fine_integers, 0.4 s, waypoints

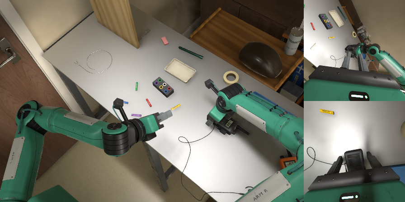R 585 -346 26, 15 20 -97, 78 -62 0, 78. L 476 -172 245, 62 -57 -53, -11 -74 66, 24. Camera 19 -267 1149, 49 13 -86, 6 -99 -12
58526,-34642,2551,-27110,-13048,-3426,7770,47577,-17216,24519,22564,1819,8495,2389

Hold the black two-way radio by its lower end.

57843,-35477,10889,-27124,-13051,-3416,7769,46718,-16058,27327,22573,1819,8493,2389
